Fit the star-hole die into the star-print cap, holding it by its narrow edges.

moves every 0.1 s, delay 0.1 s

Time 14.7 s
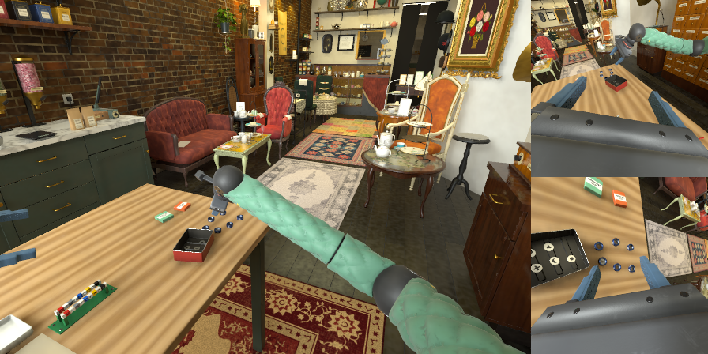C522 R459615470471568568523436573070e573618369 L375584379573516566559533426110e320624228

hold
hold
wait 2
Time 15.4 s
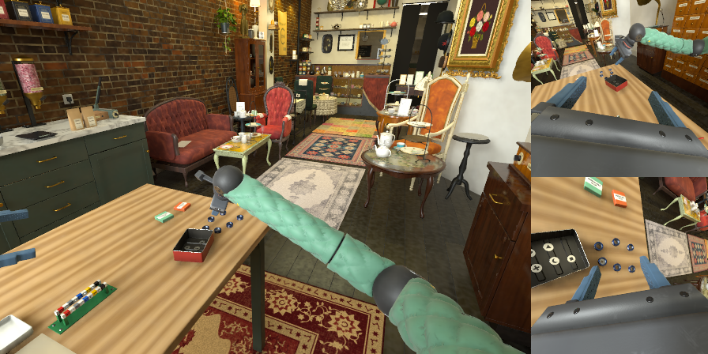C522 R459615471471568568523436573070e573618369 L375584379573516566559533426110e320624228

hold
hold
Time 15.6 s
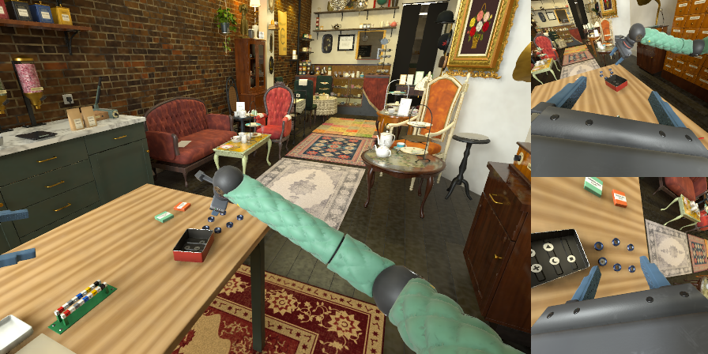C522 R459615470471568568523436573070e573619369 L375584379573516566559533426110e320624228

hold
hold
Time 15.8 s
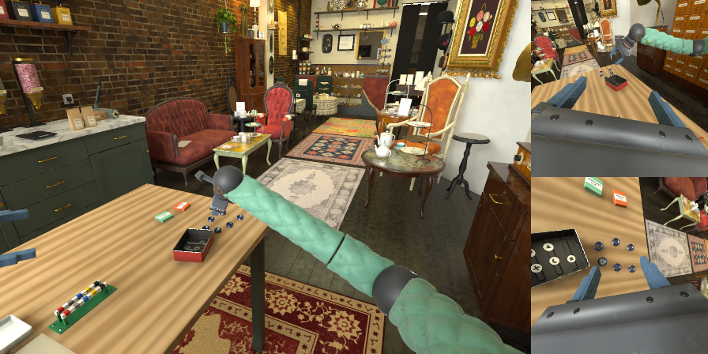C522 R459615470471568568523436573070e573619369 L375584379573516566559533426110e320624228

hold
hold
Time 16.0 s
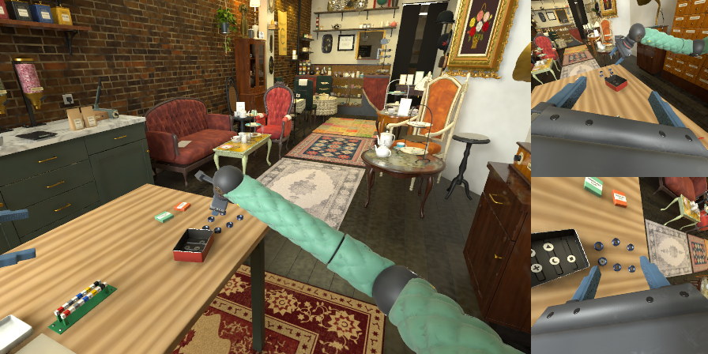C522 R459615471471568568523436573070e573619369 L375584379573516566559533426110e320624228

done
